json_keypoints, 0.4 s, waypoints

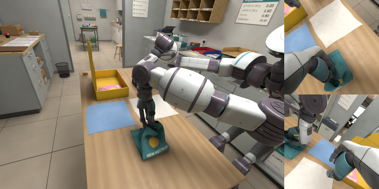R 779 -329 178, 1 0 -100, 100 1 1, 31, tips 22 32 153, 30 84 155, 6 84 155. L 844 -76 84, -1 67 -74, 0 74 67, 0, tips 22 -49 151, 30 -69 154, 7 -68 152. Base. Camera 1088 315 525, -37 -77 -52, -92 39 7
{"right": {"points": [777.8, -329.7, 297.6, 753.2, -329.6, 177.4, 804.3, -329.3, 177.8], "thumb": [21.5, 32.4, 153.4], "index": [29.9, 83.8, 154.6], "middle": [6.0, 84.0, 154.6]}, "left": {"points": [845.0, -156.9, 172.8, 844.3, -68.8, 90.6, 844.4, -83.7, 77.1], "thumb": [22.2, -49.2, 151.4], "index": [29.5, -69.2, 153.7], "middle": [6.5, -67.7, 152.2]}, "base": [0.0, 0.0, 0.000]}

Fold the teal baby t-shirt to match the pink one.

{"right": {"points": [777.6, -329.7, 297.5, 752.9, -329.5, 177.2, 804.3, -329.2, 177.7], "thumb": [21.8, 32.7, 153.4], "index": [29.9, 84.0, 154.6], "middle": [6.0, 84.2, 154.6]}, "left": {"points": [845.7, -176.1, 150.5, 845.3, -90.7, 65.7, 845.4, -105.9, 52.7], "thumb": [24.4, -67.0, 144.3], "index": [28.8, -56.1, 148.6], "middle": [6.6, -64.5, 150.8]}, "base": [0.0, -0.1, 0.000]}
